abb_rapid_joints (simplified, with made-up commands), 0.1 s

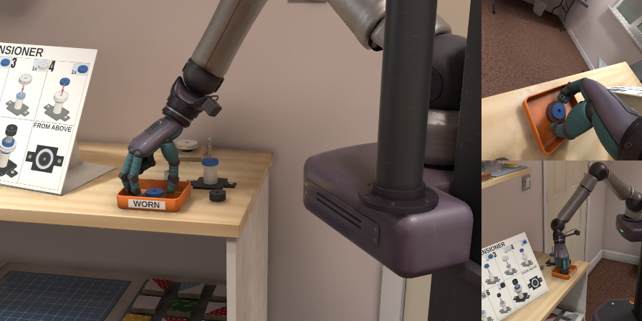R joints -23 54 -5 86 -119 -46 60, 521 284 825, 0 0 -100, -7 100 0, 50, tips 14 13 124, 24 77 125, 6 77 125, -10 43 56, -22 42 51. Torso joints 682. Base. Camera -649 593 1266, 88 -37 -30, -39 -92 0
MoveAbsJ [-23.1,54.4,-5.2,85.5,-119.3,-46.5,60.2], v10, fine, tool0;
g_MoveTo 49.5;
Set_thumb [14.4,12.7,124.3];
Set_index [23.9,77.1,125.2];
Set_middle [6.3,77.4,125.2];
Set_ring [-9.8,43.1,55.7];
Set_little [-22.1,41.8,51.0];
Set_torso [682.0];
Set_base [0.0,0.0,0.0];

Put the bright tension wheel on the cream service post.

MoveAbsJ [-20.2,43.7,-1.0,95.6,-111.7,-38.4,52.7], v500, fine, tool0;
g_MoveTo 53.7;
Set_index [23.9,81.3,125.2];
Set_middle [6.3,81.6,125.2];
Set_ring [-9.8,40.9,61.5];
Set_little [-21.5,40.1,55.6];
Set_base [-0.1,0.1,0.0];
